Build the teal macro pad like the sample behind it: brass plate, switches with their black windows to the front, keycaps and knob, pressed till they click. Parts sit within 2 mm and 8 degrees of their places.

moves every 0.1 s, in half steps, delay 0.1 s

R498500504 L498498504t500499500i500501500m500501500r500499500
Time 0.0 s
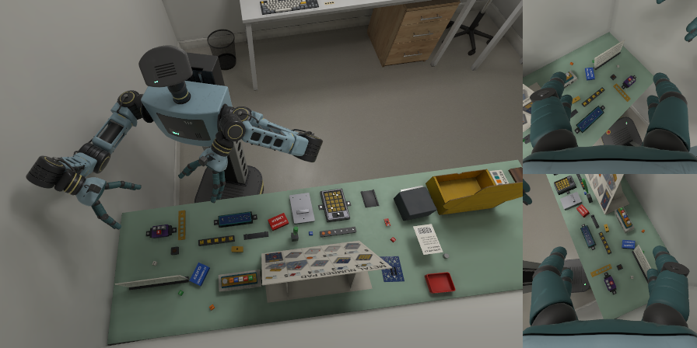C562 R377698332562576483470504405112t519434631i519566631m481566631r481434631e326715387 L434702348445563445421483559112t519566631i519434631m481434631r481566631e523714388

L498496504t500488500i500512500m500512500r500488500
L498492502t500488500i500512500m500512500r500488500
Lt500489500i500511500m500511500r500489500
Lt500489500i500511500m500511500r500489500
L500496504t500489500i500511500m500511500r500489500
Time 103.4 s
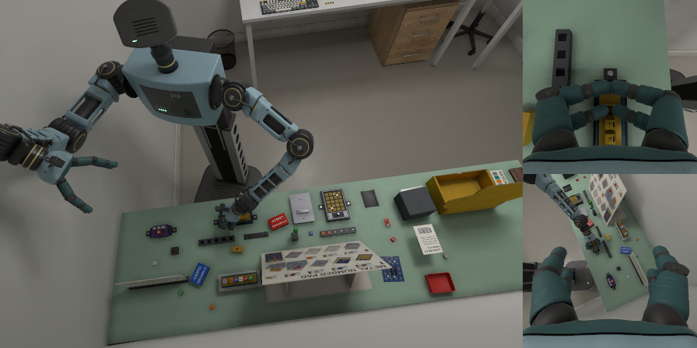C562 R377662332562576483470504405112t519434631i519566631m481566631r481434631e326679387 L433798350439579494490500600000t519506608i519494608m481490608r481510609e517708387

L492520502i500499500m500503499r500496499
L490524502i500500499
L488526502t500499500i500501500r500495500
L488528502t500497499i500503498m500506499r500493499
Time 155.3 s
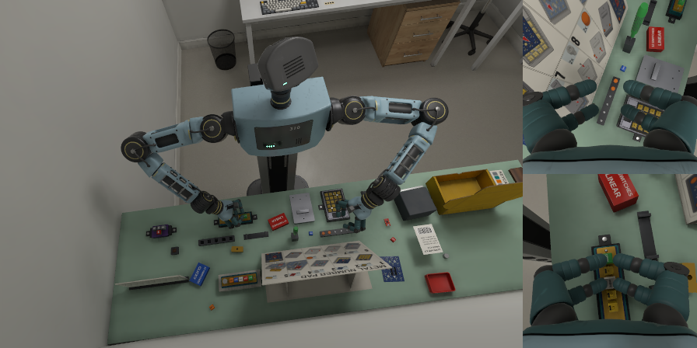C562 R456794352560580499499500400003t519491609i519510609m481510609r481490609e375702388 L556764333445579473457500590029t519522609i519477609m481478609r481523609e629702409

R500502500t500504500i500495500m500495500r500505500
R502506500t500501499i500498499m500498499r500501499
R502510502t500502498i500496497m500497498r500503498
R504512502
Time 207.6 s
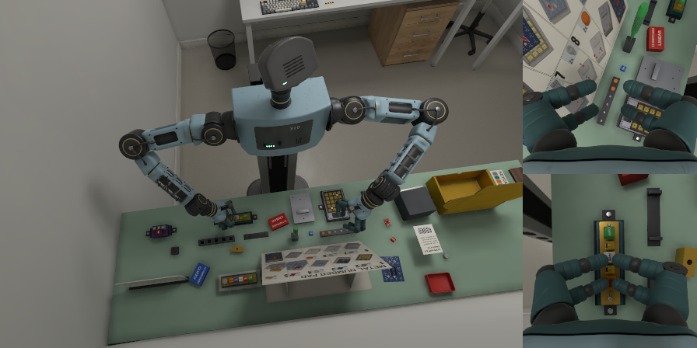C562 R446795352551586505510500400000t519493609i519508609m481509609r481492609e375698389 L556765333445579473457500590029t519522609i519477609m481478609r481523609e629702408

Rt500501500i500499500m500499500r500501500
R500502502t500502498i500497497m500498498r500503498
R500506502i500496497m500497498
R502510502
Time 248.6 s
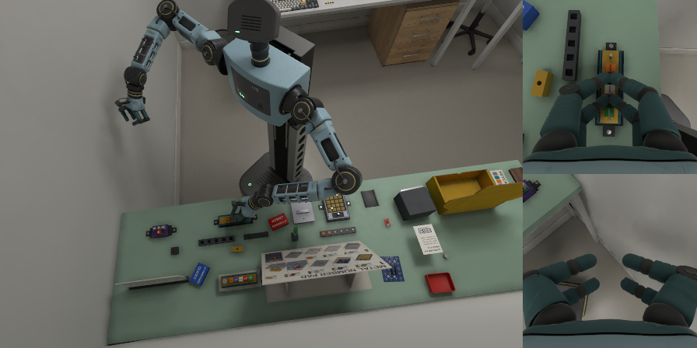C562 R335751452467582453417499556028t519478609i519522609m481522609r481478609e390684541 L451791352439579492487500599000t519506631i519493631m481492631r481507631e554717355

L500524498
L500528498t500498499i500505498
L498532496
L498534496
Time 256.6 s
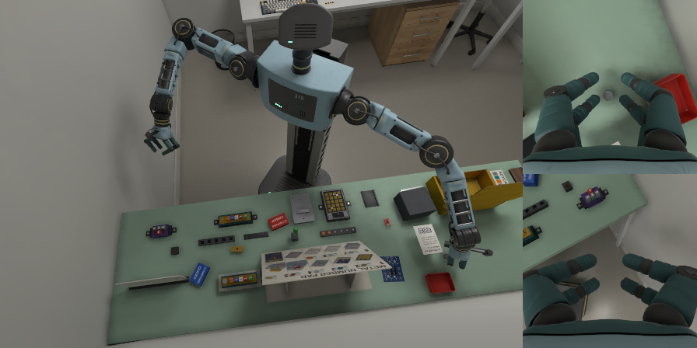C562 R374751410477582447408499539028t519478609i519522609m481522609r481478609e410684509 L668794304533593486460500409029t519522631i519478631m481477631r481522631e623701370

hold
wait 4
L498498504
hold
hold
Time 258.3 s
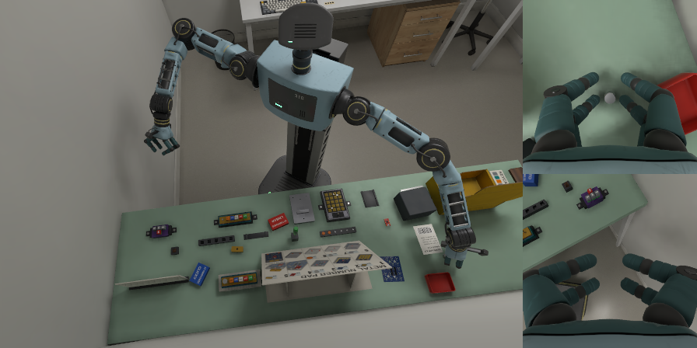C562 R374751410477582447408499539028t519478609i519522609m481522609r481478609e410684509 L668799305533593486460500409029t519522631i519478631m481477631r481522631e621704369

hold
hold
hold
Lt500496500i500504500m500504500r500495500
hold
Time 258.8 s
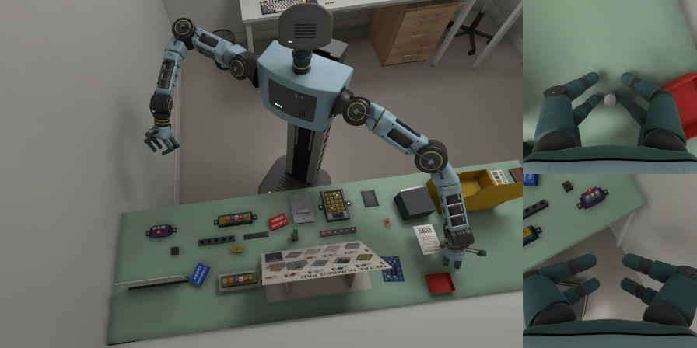C562 R374751410477582447408499539028t519478609i519522609m481522609r481478609e410684509 L668800305533593485460500409025t519520631i519479631m481479631r481521631e621705368

Lt500496500i500504500m500504500r500495500
Lt500496500i500504500m500504500r500495500
Lt500496500i500504500m500504500r500495500
Lt500496500i500504500m500504500r500495500
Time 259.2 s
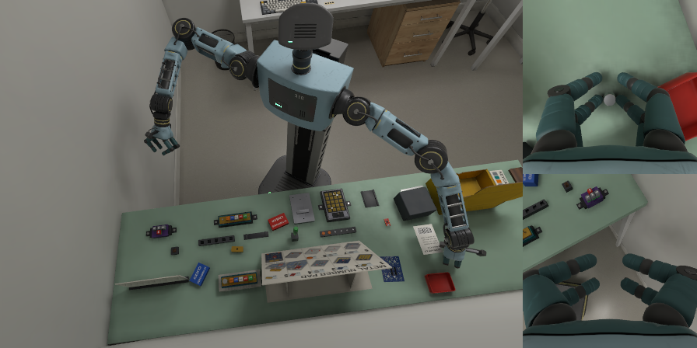C562 R374751410477582447408499539028t519478609i519522609m481522609r481478609e410684509 L668800305533593485460500409017t519516631i519483631m481483631r481516631e621705368

Lt500496500i500504500m500499500r500499500
Lt500496500i500504500m500499500
Lt500496500i500504500
Lt500496500i500504500
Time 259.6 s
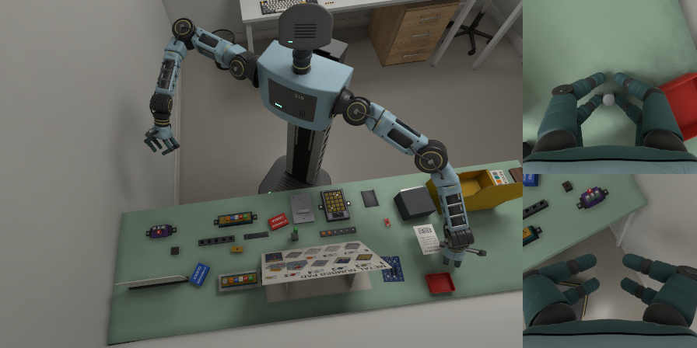C562 R374751410477582447408499539028t519478609i519522609m481522609r481478609e410684509 L668800305533593485460500409007t519511631i519488631m481482631r481515632e621705368

Lt500496500i500504500
Lt500496500i500504500
Lt500496500i500504500
Lt500497500i500504500
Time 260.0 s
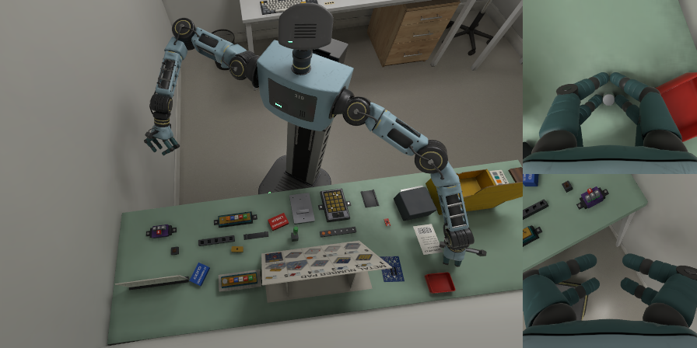C562 R374751410477582447408499539028t519478609i519522609m481522609r481478609e410684509 L668800305533593485460500409000t519506631i519492631m481482631r481515631e621705368

Lt500499499i500503499m500504499r500495498
Lt500496497i500508496m500509497r500490496
Lt500498498i500504497m500506498r500494498
Lt500498499i500503498
hold
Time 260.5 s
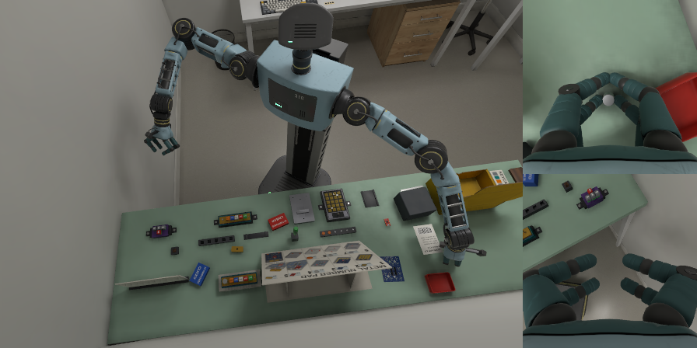C562 R374751410477582447408499539028t519478609i519522609m481522609r481478609e410684509 L668800305533593485460500409000t519506630i519493630m481483631r481513631e621705368

hold
L500486502
L500470502
L500444502500498500500
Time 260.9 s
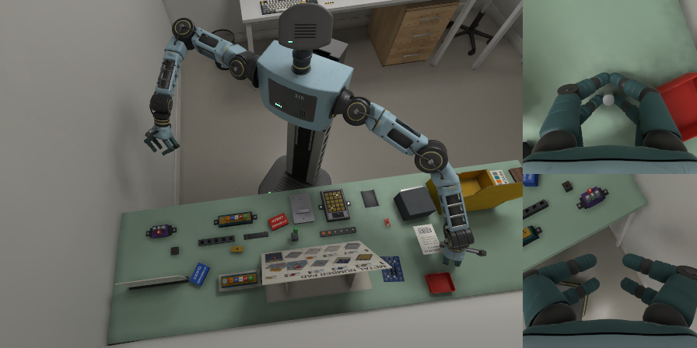C562 R374751410477582447408499539028t519478609i519522609m481522609r481478609e410684509 L668800305533593486460500408000t519506630i519493630m481483631r481514631e622703369

L498420504498496500500
L490394506
L480378511498496500500
L455380522498496498500e537434571
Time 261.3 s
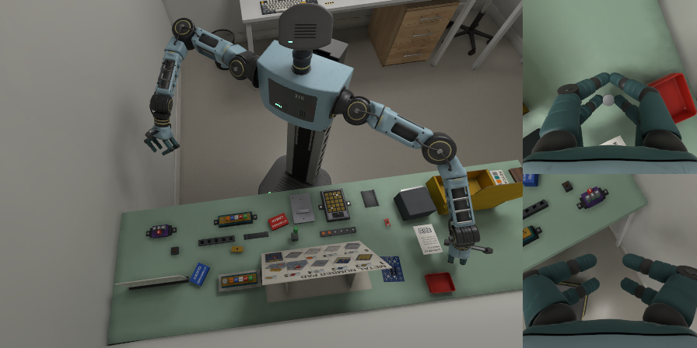C562 R374751410477582447408499539028t519478609i519522609m481522609r481478609e410684509 L667784305534593486461500408000t519506630i519493630m481483631r481514631e627694376

L429394533498494498500e531436577
L402426544e523444571
L384456552498498500500e516456557
L374480557e510466544
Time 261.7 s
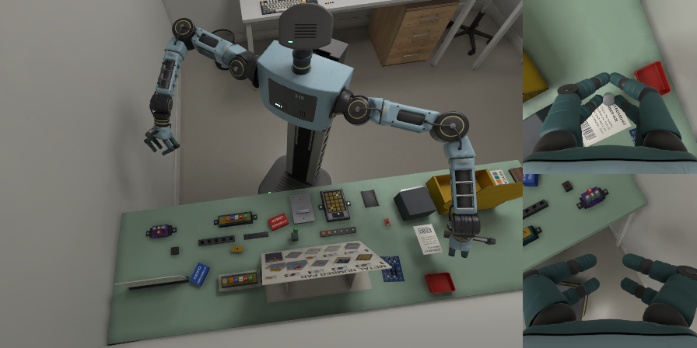C562 R374751411477582447408499539028t519478609i519522609m481522609r481478609e410684509 L656771310535592485464499407000t519506630i519493630m481483631r481514631e631684387

L368496557500502504500
L366504557502506506500
L364508555504512508500
L364510553506518510500
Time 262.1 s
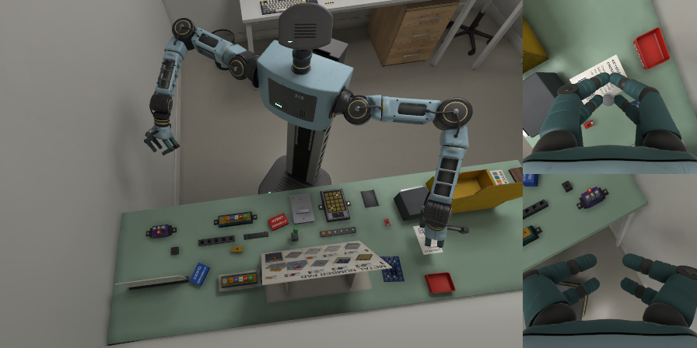C562 R374751411477582447408499539028t519478609i519522609m481522609r481478609e410684509 L635770319534593484462498408000t519506630i519493630m481483631r481514631e632680392

L364510551507524514500
L364512547511534516500e500508496
L362512545515542521500
L360510539519550523500
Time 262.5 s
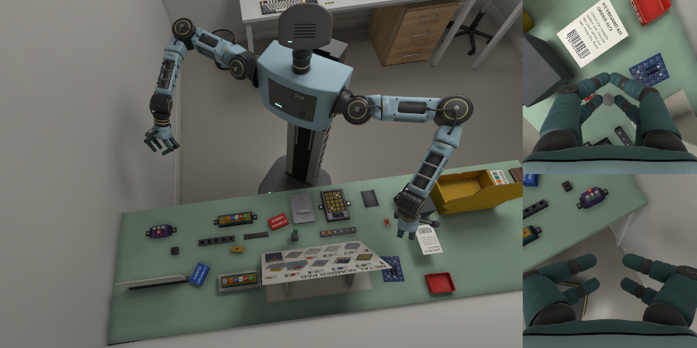C562 R374751411477582447408499539028t519478609i519522609m481522609r481478609e410684509 L613771326526595483449498414000t519506630i519493630m481483631r481514631e632681392

L361510537523558523500
L359510533525564521500
L359510533527568519500
L359510535527570515500
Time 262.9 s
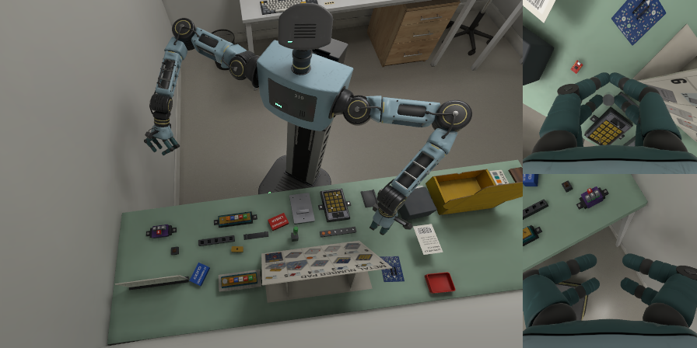C562 R374751411477582447408499539028t519478609i519522609m481522609r481478609e410684509 L590773331511599489425501434000t519506630i519493630m481483631r481514631e631685385

L361510537526570513500
L362510541520566509500
L362510543514560507500
L362508545508554504500
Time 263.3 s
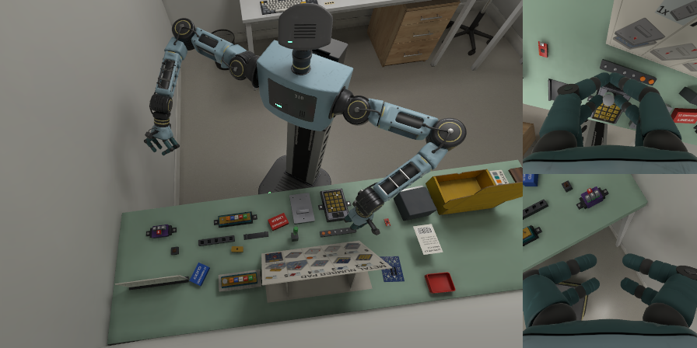C562 R374751410477582447408499539028t519478609i519522609m481522609r481478609e410684509 L567775337503600500405502467000t519506630i519493630m481483631r481514631e625694373

L362508545502550502500
L362508543496546502500e423570423
L362508541490542504500
L362508539484542503500
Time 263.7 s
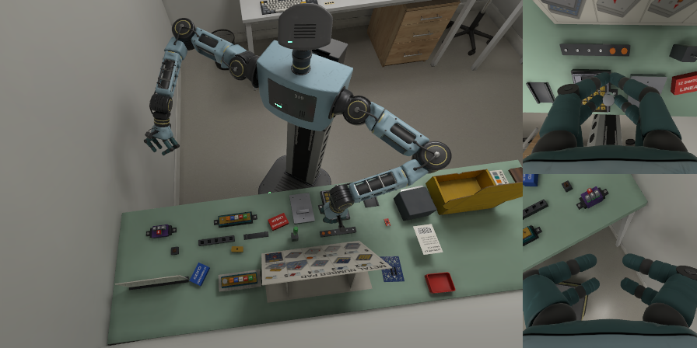C562 R374751411477582447408499539028t519478609i519522609m481522609r481478609e410684509 L544776344502600501400502495000t519506630i519493630m481483631r481514631e614706360

L363508535480542503500
L361508533476544505500
L361508529474546507500
L361508525472548509500
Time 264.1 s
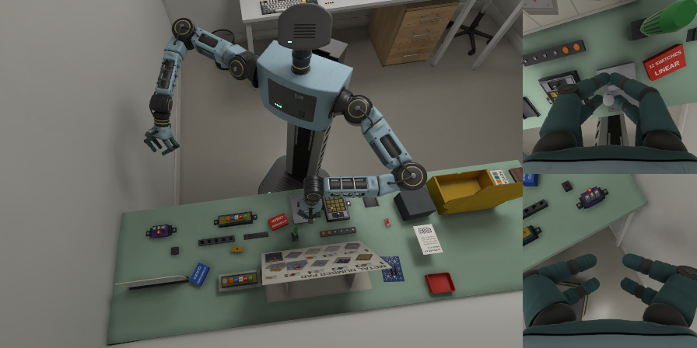C562 R374751411477582447408499539028t519478609i519522609m481522609r481478609e410684509 L518778349499599488403502522000t519506630i519493630m481483631r481514631e595716351

L361508521472550511500
L361508515472552513500
L360508509474554513500
L360508503477554513500
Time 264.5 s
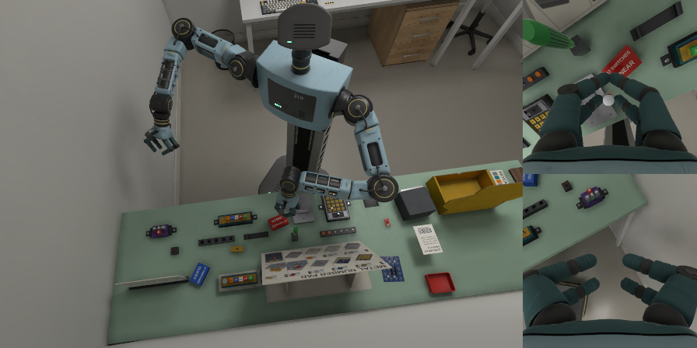C562 R374751411477582447408499539028t519478609i519522609m481522609r481478609e410684509 L498779351490597476411502546000t519506630i519493630m481483631r481514631e576722348

L362510499481552513500
L362508495488548512500
L362510493492544510500
L360508491498540508500
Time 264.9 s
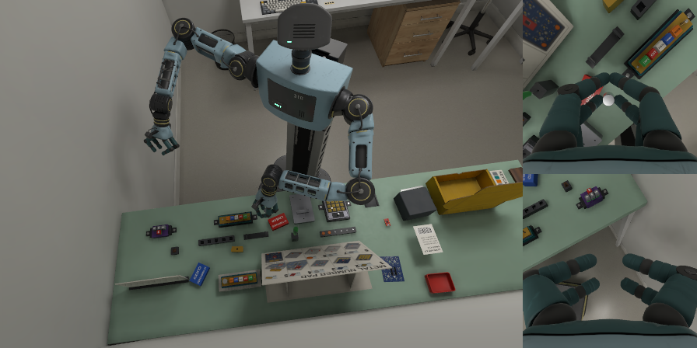C562 R374751411477582447408499539028t519478609i519522609m481522609r481478609e410684509 L472781351476593472429503571000t519506630i519493630m481483631r481514631e559724349

L360508491500538506500
L360510493502536504500
L362510495504532502500
L370516497504528500500
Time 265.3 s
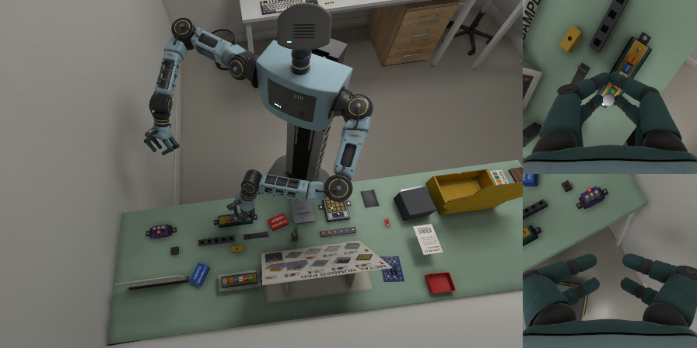C562 R374751411477582447408499539028t519478609i519522609m481522609r481478609e410684509 L448783350470593478445502584000t519506630i519493630m481483631r481514631e541723354

L384522498504524500500
L418532497502516500500
L452536498502510502500
L480530497
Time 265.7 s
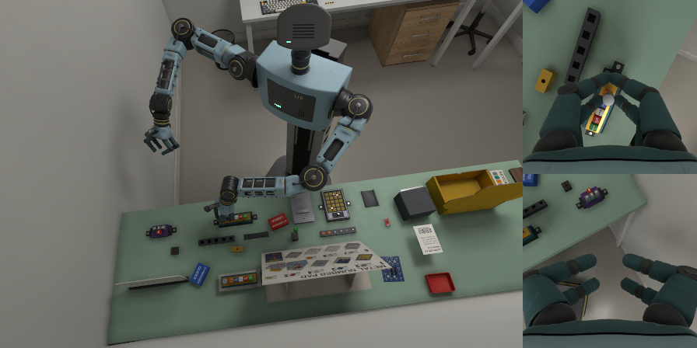C562 R374751411477582447408499539028t519478609i519522609m481522609r481478609e410684509 L433787350469594484454501589000t519506630i519493630m481483631r481514631e525722364

hold
hold
hold
hold
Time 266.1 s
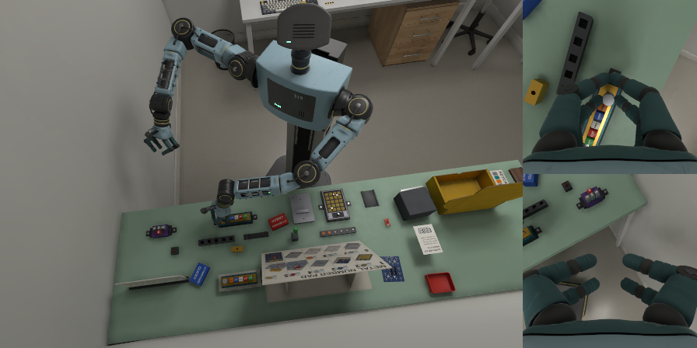C562 R374751411477582447408499539028t519478609i519522609m481522609r481478609e410684509 L431790350468593484456500590000t519506630i519493630m481483631r481514631e524723366

hold
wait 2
L506498498
hold
L506498498
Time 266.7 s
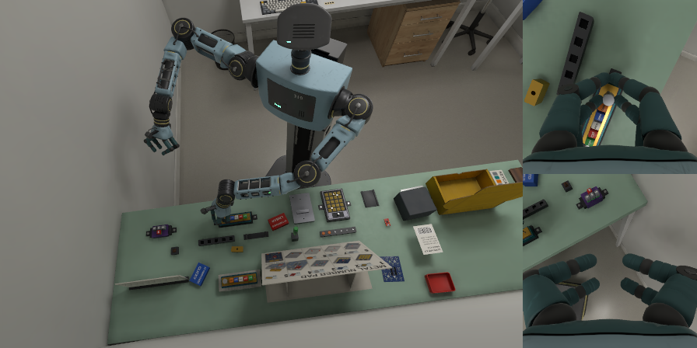C562 R374751411477582447408499539028t519478609i519522609m481522609r481478609e410684509 L431790350468593484456500590000t519506630i519493630m481483631r481514631e524723365

hold
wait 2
L500500500
L496504500
hold
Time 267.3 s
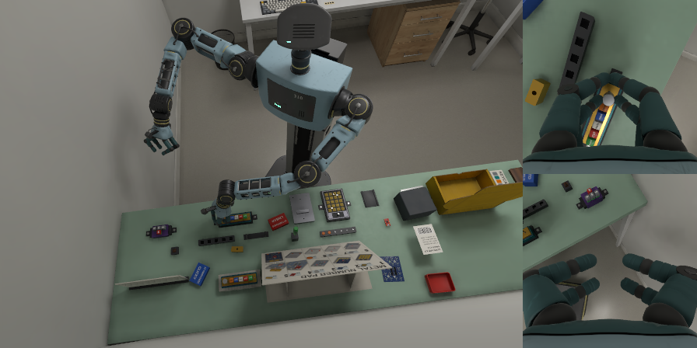C562 R374751411477582447408499539028t519478609i519522609m481522609r481478609e410684509 L431790349468593484456500590000t519506630i519493630m481483631r481514631e523723366

L498504502
hold
L504504500
L504508500
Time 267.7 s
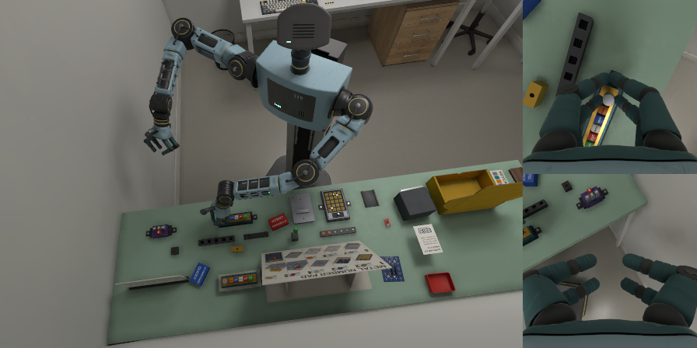C562 R374751411477582447408499539028t519478609i519522609m481522609r481478609e410684509 L430791349468593484456500590000t519506630i519493630m481483631r481514631e523723367

L504512500
L504514502
L502514502
hold
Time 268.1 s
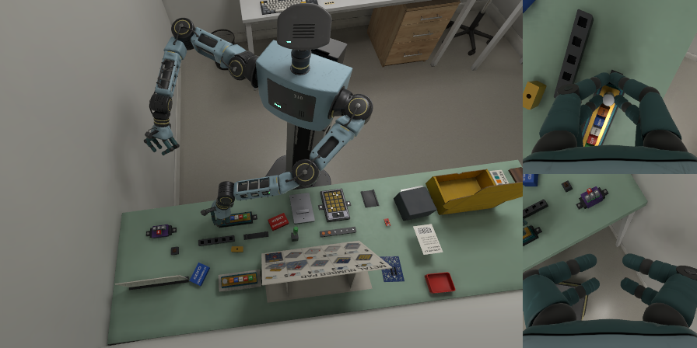C562 R374751411477582447408499539028t519478609i519522609m481522609r481478609e410684509 L430794349468593484456500590000t519506630i519493630m481483631r481514631e522724367

hold
hold
hold
L504500500t500499500i500502499m500504499r500496499
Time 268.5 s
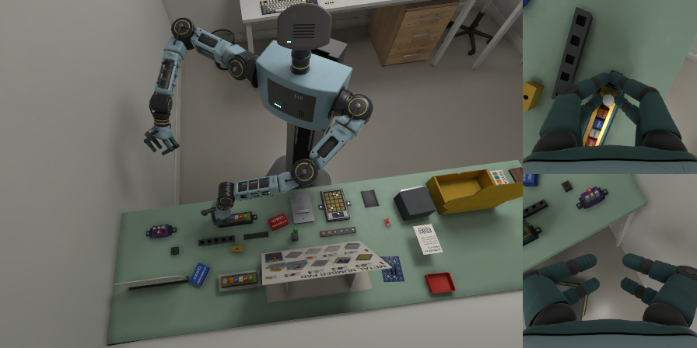C562 R374751411477582447408499539028t519478609i519522609m481522609r481478609e410684509 L430794349468593484456500590000t519506630i519493630m481483631r481514631e522724368

L504502500t500505500i500496500m500501499r500501499
L504500500t500512501i500489501m500498500r500505500
L504498500t500513501i500487501m500497500r500507500
L504494502
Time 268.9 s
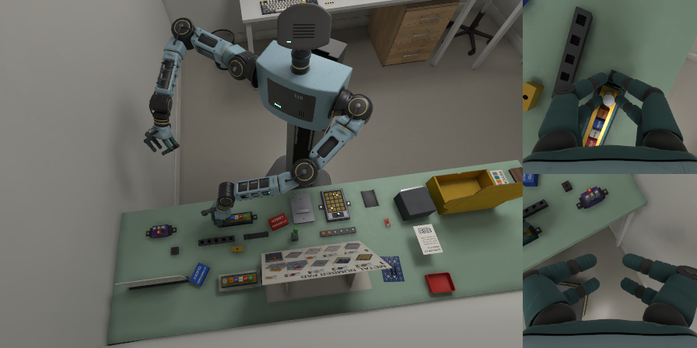C562 R374751411477582447408499539028t519478609i519522609m481522609r481478609e410684509 L430794349468593484456500590015t519516631i519485631m481481631r481517631e522724368

L504488500
L502480498
L502474496
L502478498
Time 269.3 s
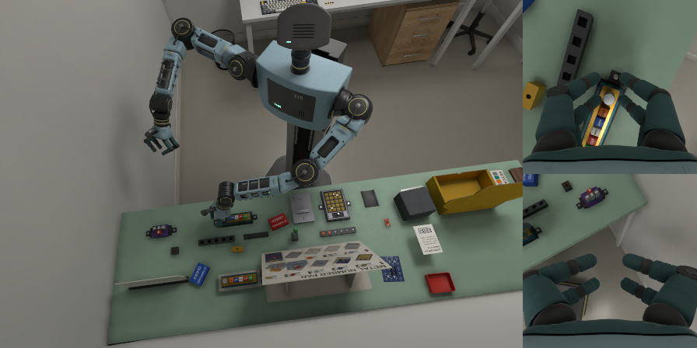C562 R374751411477582447408499539028t519478609i519522609m481522609r481478609e410684509 L430792349468593484456500590025t519520632i519479631m481480631r481521631e522723367

L502486498
hold
L504496500
hold
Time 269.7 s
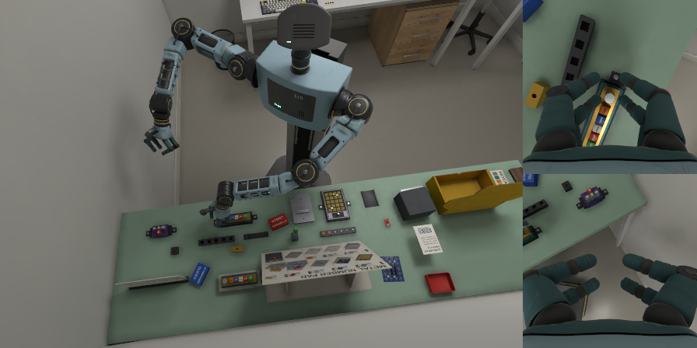C562 R374751411477582447408499539028t519478609i519522609m481522609r481478609e410684509 L430790349468593484456500590025t519520632i519479631m481480631r481521631e522722366

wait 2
Lt500494500i500506500m500504500r500495500
hold
Lt500494499m500504500
Lt500494499i500506499m500504500r500495500
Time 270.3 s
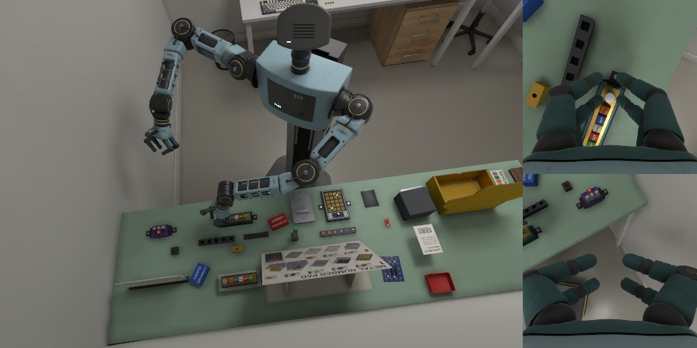C562 R374751411477582447408499539028t519478609i519522609m481522609r481478609e410684509 L430790349468593484456500590013t519514631i519485631m481483631r481516631e523722366

Lt500494500i500506500m500504500r500495500
Lm500504500
Lt500495500i500505500m500504500r500495500
Lt500495500i500505500m500504500r500495500
